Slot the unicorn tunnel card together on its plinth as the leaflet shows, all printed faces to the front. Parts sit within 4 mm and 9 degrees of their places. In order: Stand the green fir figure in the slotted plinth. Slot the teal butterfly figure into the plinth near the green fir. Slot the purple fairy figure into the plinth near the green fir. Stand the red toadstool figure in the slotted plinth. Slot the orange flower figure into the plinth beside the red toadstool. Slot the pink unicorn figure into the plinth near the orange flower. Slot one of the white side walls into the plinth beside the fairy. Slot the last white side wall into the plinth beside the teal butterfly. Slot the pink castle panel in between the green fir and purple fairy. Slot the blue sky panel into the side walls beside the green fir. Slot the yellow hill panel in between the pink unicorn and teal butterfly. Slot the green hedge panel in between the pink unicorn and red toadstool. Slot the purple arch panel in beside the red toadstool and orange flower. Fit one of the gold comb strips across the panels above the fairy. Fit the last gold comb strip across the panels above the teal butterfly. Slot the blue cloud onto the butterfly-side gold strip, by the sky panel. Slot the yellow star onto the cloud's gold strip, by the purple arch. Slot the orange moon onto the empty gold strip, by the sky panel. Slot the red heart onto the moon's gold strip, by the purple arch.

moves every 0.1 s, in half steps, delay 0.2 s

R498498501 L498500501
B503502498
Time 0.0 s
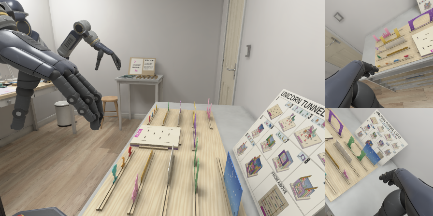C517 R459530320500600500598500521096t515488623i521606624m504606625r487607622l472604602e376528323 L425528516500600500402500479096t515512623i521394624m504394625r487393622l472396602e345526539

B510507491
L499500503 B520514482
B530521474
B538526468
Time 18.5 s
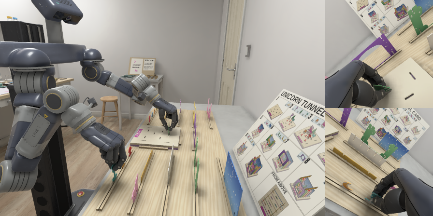C517 R466583370506600499599494485000t515541624i523554625m507553625r490543556l478541551e390595370 L509588450510600499402509517001t515462624i524446625m506446625r490458556l478459551e469570527

R504482514 L498490501t500505500i500495500m500494500r500500503l500500503
R511482530 L499476503i500496500m500495500r500501504l500501503
R519478546 L499462503r500501507l501502506
R526480556 L499450503e517468493
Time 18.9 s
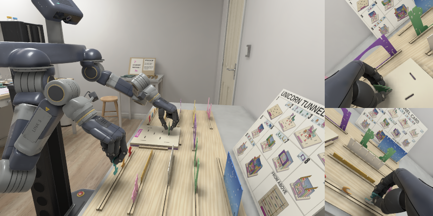C517 R467579374506600499599494485000t515541624i523554625m507553625r490543556l478541551e394591365 L509585450509600499402509517011t515467624i524440625m506440625r491459559l478459553e470569526

R527484560e544470475 L499450503r499501504l500500503e517466493
R526488563e537458465 L500464506r499500502l500500502
R526490563t501512496i499495498m498493497e541454463 L503480516r500500502
R526494563e550462479 L508482551
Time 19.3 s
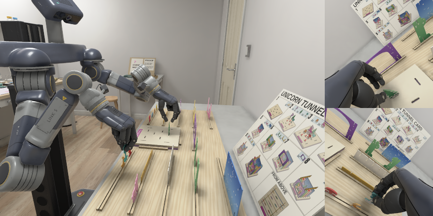C517 R474575388506600499599494485000t515541624i523554625m507553625r490543556l478541551e404584359 L509575451510600499402510517013t515467624i524439625m506439625r490460565l479460559e473563525

R528494562e557472496 L516480584
R529494564e559464495 L521482602499498503500
R527496565e558462498 L522486604
R526498563e560472509 L521488602
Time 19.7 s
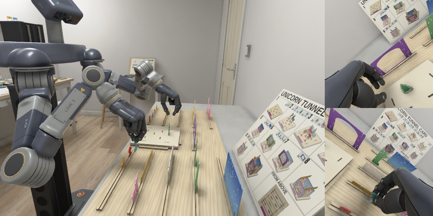C517 R481574402506600499599494485000t515541624i523554625m505553625r490543556l478541551e416576356 L513572469509600499402509516013t515467624i524439625m506439625r490460566l479461559e470564537

R526500561 L521490602
R526500561 L522492604
R528500562 L522494604501498502500
R528502562 L521496602e461504551
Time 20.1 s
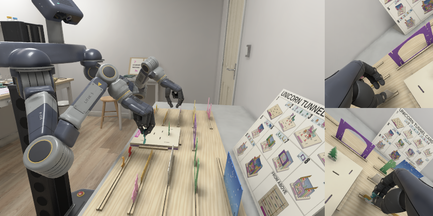C517 R487574415506600499599494485000t515541624i523554625m505553625r490543556l478541551e430571361 L519570492508600499402508516013t515467624i524439625m506439625r490460566l479461559e461567552

R527504560 L523496601e460500549
R526506561 L523496601500498500500e463502542
R526508561 L521498602e465504534
R527510558 L521500602e467502531
